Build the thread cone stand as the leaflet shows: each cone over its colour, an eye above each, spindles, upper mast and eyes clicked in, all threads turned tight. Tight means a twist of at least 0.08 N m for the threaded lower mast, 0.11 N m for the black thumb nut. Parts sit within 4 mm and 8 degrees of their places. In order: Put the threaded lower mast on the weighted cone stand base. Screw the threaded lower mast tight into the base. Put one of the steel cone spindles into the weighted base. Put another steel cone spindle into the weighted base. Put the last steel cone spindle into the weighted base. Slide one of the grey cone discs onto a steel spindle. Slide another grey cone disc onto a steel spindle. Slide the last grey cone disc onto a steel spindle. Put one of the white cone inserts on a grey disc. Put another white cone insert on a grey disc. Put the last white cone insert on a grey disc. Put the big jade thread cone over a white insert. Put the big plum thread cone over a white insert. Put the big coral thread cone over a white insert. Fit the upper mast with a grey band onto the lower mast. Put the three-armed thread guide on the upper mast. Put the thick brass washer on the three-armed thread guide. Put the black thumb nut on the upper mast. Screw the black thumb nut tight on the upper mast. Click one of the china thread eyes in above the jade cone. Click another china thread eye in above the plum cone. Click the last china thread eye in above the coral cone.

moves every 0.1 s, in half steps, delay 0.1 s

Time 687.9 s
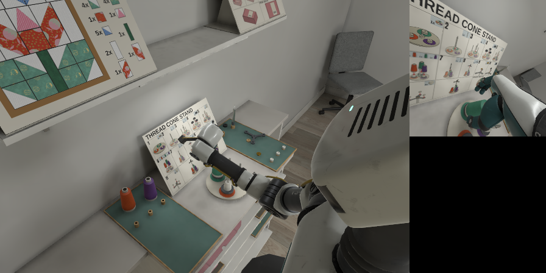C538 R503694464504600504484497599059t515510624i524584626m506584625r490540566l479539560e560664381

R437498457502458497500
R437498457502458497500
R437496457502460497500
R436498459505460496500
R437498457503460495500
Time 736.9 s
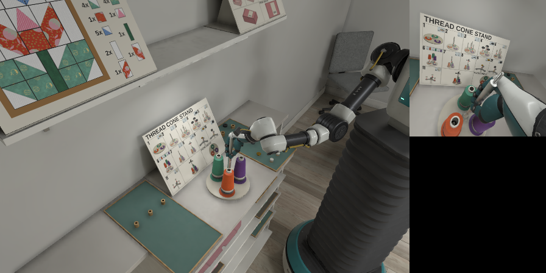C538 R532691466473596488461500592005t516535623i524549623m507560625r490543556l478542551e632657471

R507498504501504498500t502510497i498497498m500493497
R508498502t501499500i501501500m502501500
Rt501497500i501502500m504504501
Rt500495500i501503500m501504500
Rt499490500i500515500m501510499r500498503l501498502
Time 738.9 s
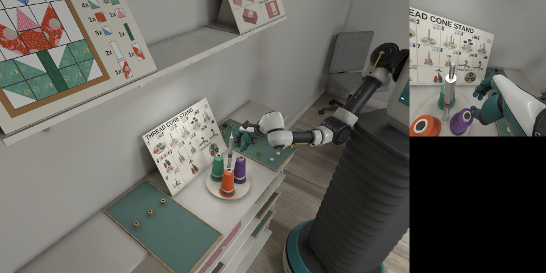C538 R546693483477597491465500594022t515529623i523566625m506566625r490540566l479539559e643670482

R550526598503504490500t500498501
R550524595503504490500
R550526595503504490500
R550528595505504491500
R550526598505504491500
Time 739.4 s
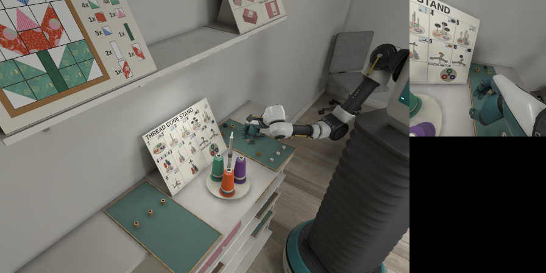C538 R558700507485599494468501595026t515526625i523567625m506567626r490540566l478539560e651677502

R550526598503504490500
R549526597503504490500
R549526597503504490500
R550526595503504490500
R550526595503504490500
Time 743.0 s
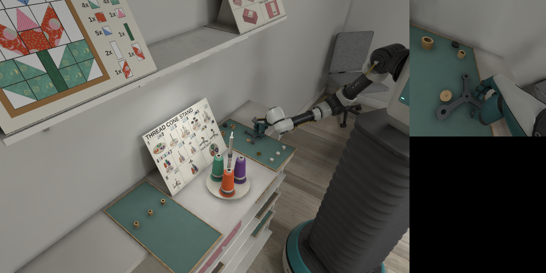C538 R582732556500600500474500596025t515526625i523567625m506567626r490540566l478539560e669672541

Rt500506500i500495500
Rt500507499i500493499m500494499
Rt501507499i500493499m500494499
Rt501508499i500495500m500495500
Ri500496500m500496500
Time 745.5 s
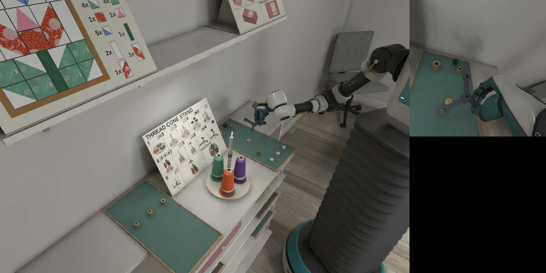C538 R575702544500600500471500596007t515534625i524557625m506556625r490542556l478541551e659670540

R448426410500496500500
R448428413500496500500
R448426413500496500500
R448426413500496500500
R449426411500496500500
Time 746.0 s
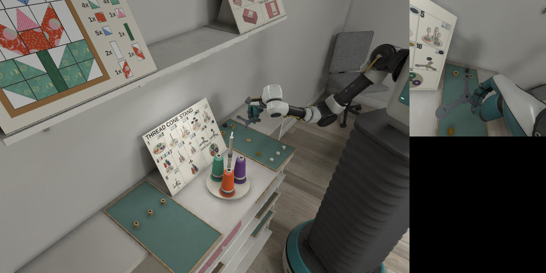C538 R562684523500600500468500595007t515534625i524556625m506556625r490543556l478541551e641671512

R451428412500496500500
R450426414500496500500
R450424414500496500500
R452426415502496501500
R453428413502494501500
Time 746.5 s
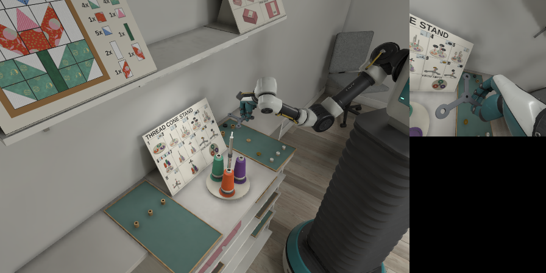C538 R549667502501600501465500594007t515534625i524556625m506556625r490543556l478541551e626659489

R452426411
R457432409499496502500
R466442407499496502500
R480460406
R495482412499498502500
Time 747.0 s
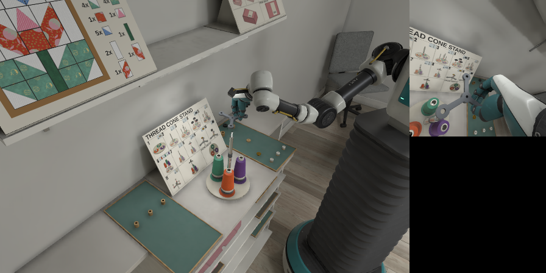C538 R539652479501600501462499592007t515534625i524556625m506556625r490543556l478541551e617641472

R505506431
R505524459
R504524481
R503516495
hold
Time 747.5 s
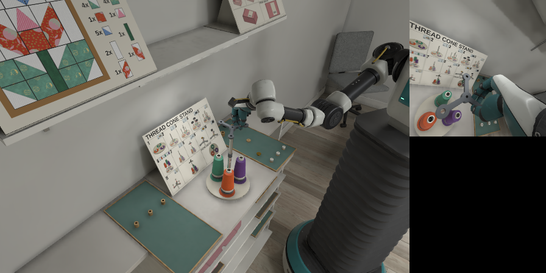C538 R539657469500600501461500592007t515534625i524556625m506556625r490543556l478541551e619640467

hold
hold
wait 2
R505496499
R507494499
hold
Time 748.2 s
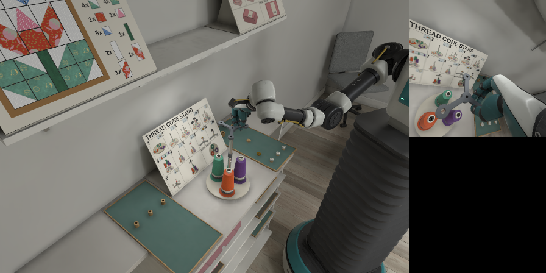C538 R539657470500600500461500592007t515534625i524556625m506556625r490543556l478541551e620640467

hold
hold
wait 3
R503496499503488499500
R500496500505480499500
R500498500504482500500
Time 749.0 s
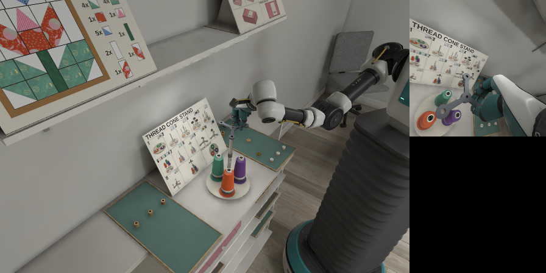C538 R539657470501600502455499589007t515534625i524556625m506556625r490543556l478541551e620641467

hold
hold
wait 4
R503500499
R503504499500502500500
R503508499
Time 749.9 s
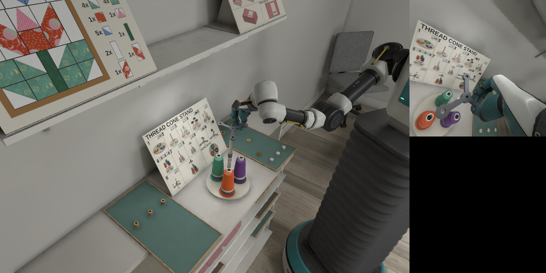C538 R539657470500600503453498588007t515534625i524556625m506556625r490543556l478541551e621642467

R504510498
R504510498
R505508499
hold
hold
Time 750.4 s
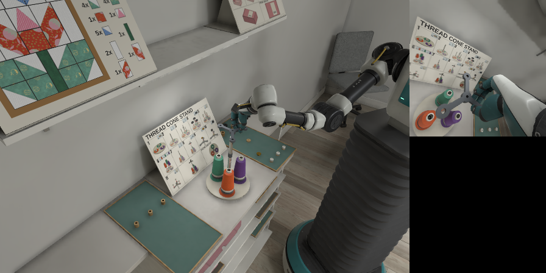C538 R539660470500600503453498588007t515534625i524557625m506556625r490543556l478541551e622643467

R503498499
hold
hold
hold
R503506499t503515495m499492496
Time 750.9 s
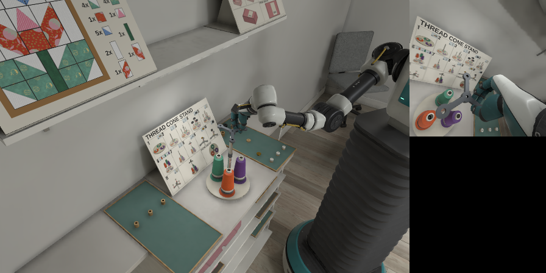C538 R539660470500600503453498588007t515534625i524557625m506556625r490543556l478541551e622643467

R503516499
R504522500
R504516500
R503508499
hold
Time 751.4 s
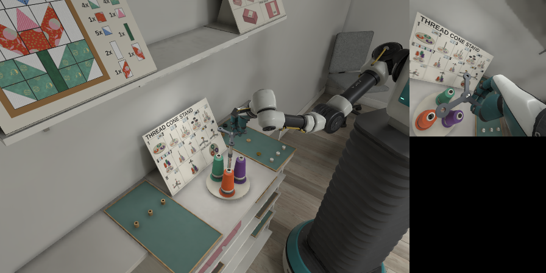C538 R539665470500600503453498588007t515534625i524557625m506556625r490543556l478541551e623645468

hold
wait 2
Rt501515495
hold
hold
R504496500500498500500
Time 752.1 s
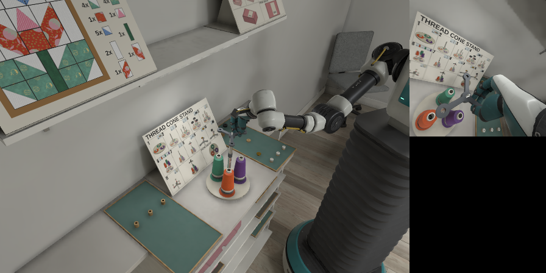C538 R539665470501600503453498588007t515534625i524557625m506556625r490543556l478541551e623645468

R504496500500496500500
R504496500500496500500
Rt501511496i499495498m500494497
Rt500504499i500498499m500498499
Rt500499500i500501500m500501500
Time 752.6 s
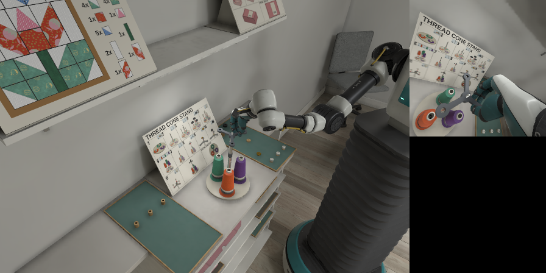C538 R539665470501600503451498587008t515533624i524557625m506556625r490543556l478541551e623646468

Rt500497500i500503500m500503500
Rt500495500i500505500m500505500
Rt500493500i500508500m500509500r500498504l500500503
Rt500497500i500506500m500507500r500499503l500499503
Rr500498507l501498506
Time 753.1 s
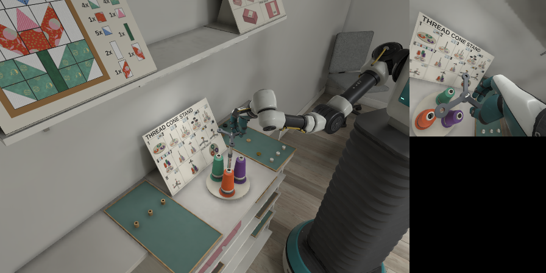C538 R539665470501600503451498587023t515527625i524565625m506565625r490542559l478541553e623646468

Rr500499504
Rr500500504l500500503
R503492499t500495500i500506500m500506500r500500502l500500502
R503470499t500494500m500507500r500500502
R506450501i500505500
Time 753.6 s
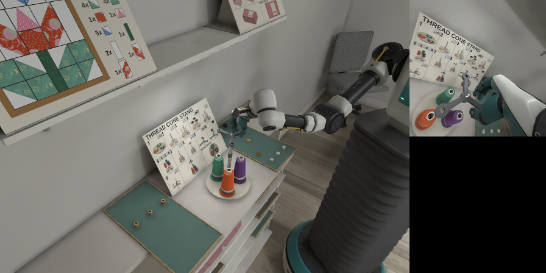C538 R539663470501600503451498587031t515524625i524570625m506570625r490541564l478539559e623645468

R531446515500498500500r500500502l501500501
R557464533500496500500r500499501
R572510552500492500500r500499501
R567552564500490500500
R558582568500488500500
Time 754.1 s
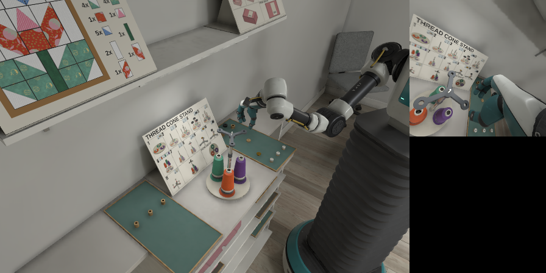C538 R550661479500600502447498585036t515521625i524572625m506573625r490540566l479539559e630656472

R548588564500488500500
R546592565500488500500
R544590564498488499500
R547590563498486499500
R547592563500486500500
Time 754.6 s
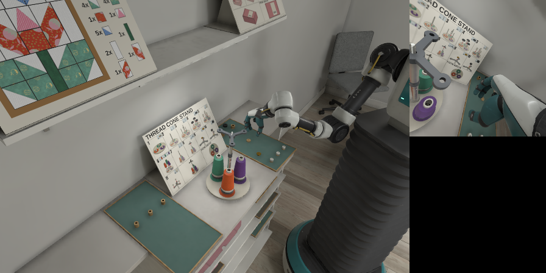C538 R561684495500600501438499578036t515521625i524572625m506573625r490540566l479539559e646673489

R547592563500488500500
R546592565500488500500
R543588561500488500500
R543588559500488500500
R533576547499490502500
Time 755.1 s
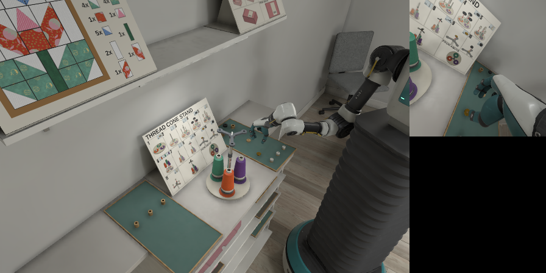C538 R572707511500600501430500571036t515521625i524572625m506573625r490540566l479539559e665681511

R526570535498492499500
R516558521500494500500
R507546508500498500500
R503524499
R501508498
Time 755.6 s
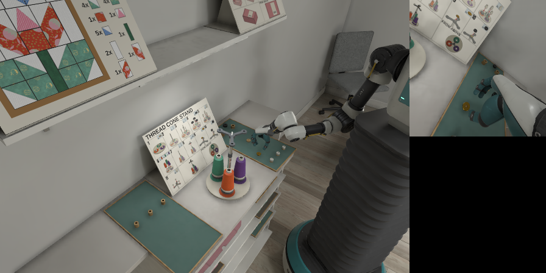C538 R576721517500600500427500568036t515521625i524572625m506573625r490540566l479539559e672681518

hold
hold
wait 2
R499496497
R498496496
R498498496
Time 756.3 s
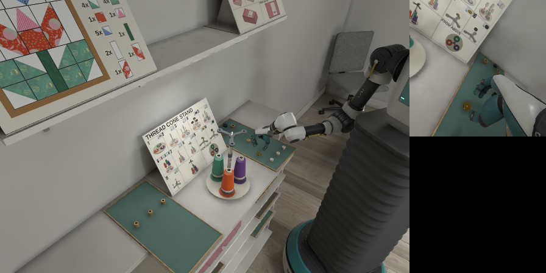C538 R575721517500600500427500568036t515521625i524572625m506573625r490540566l479539559e672681518

hold
hold
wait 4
R501514498
R504530498502498501500
R505540496
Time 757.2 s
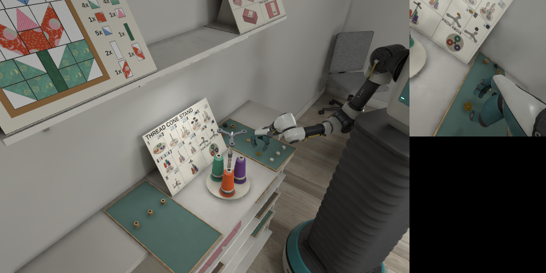C538 R575724516500600500427500568036t515521625i524572625m506573625r490540566l479539559e672681517

R504538498
R502532497
R501522498
R499512497
hold
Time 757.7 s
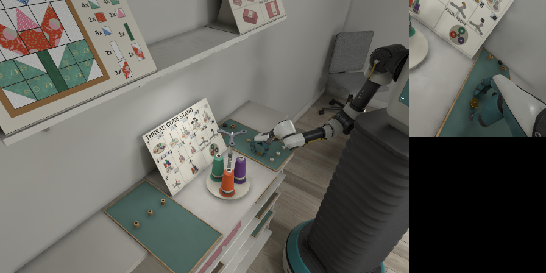C538 R576732516500600501427500568036t515521625i524572625m506573625r490540566l479539559e673681515

R501498498
Rt500506500i500496500m500495500
hold
Ri500496500m500495500
Rt500505500i500496500m500495500
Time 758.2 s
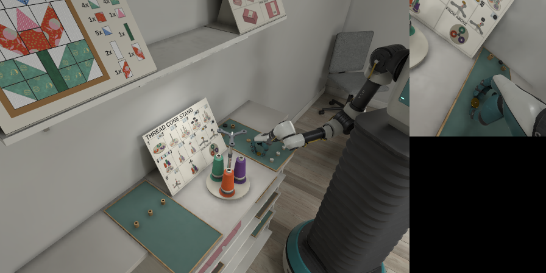C538 R576732516500600501427500568026t515527625i524568625m506568625r490540566l479539559e673681515

Rt500505500i500496500m500495500
Ri500496500m500495500
Rt500499500i500496500m500495500
Ri500496500m501500500
Ri500496500
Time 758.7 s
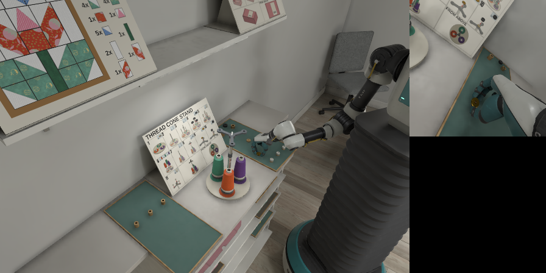C538 R576732516500600501427499568019t515528625i524562625m506562626r490540566l479539559e673681516

Ri500495500
Rt500506499i499500500m500497500
Rt500508498i499499499m499496499r500501498l500500498
Rt500506498r500500497
Rt500506499i499498499r500500497l500500497
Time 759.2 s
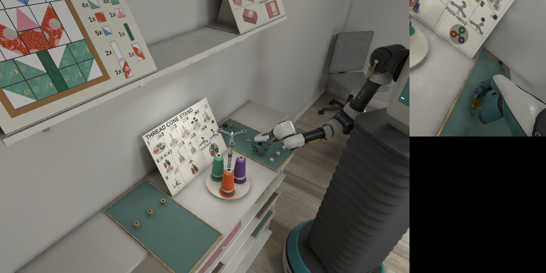C538 R576732516500600501427500568017t515530624i524561625m506562626r490540564l479540558e673681516

Ri499497499m500496498r500500497
Rt500507498r500500497l500500498
Rt500507498i500497499r500500497l500501498
Rr500500497l500501498
R501484498
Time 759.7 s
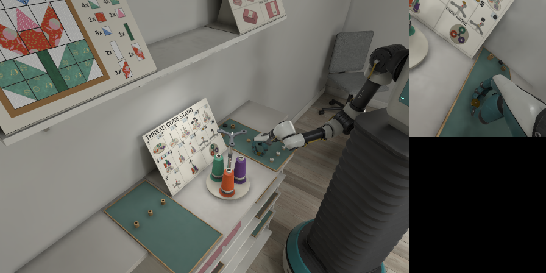C538 R576732516500600501427500568016t515530624i524561625m506562625r490540560l478540554e673681515

R501460498r500501498l500501498
R498430496
R495406493
R485390482r499501499
R476388470t500508498m500495498l500500499
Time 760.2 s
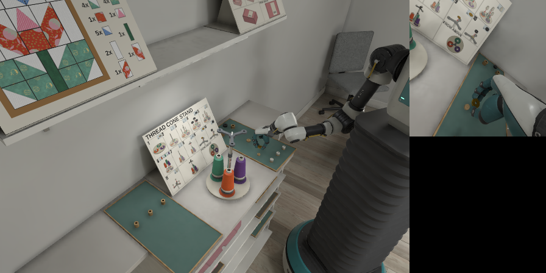C538 R574715515499600500427499568016t515530624i524560625m506562625r490541558l478541553e670681516

R463392456t500509498i499497499r500501499
R456398445t500510497r500501499
R450406439498500499500r500501499l500500499
R446406437
R446406437
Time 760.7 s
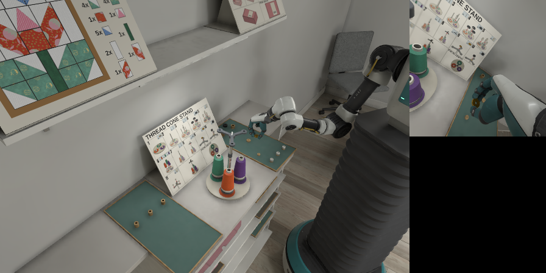C538 R563691502500600500427500568016t515530624i523561625m507562625r490543556l478541551e652677501

R448406438
R449408436
R449406436
R449406436
R448406438
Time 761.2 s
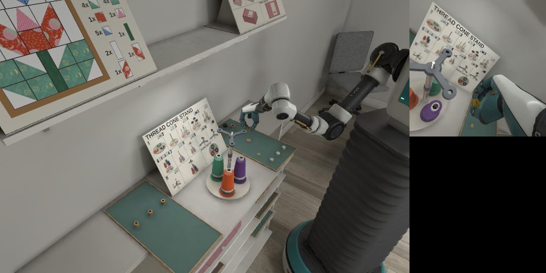C538 R550668487500600500427500568016t515530624i523561625m507562625r490543556l478541551e634664483

R445414434t499509498i500496499m499494498
R442426428
R446450430
R449476432
R461502448
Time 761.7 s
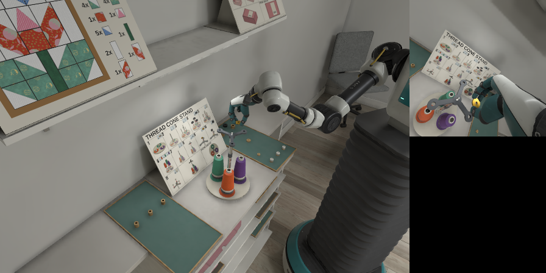C538 R536654470500600500427500568016t514530624i524560625m506562625r490543556l478541551e621645470

R477522468
R492526486
R500516496
hold
R503496499
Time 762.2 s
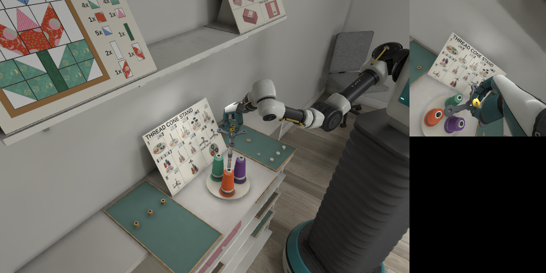C538 R532658466500600500427500568016t514530624i524560625m506562625r490543556l478541551e621643469

hold
hold
R503496499500502500500
hold
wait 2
Rt502509497i499498499m500493497
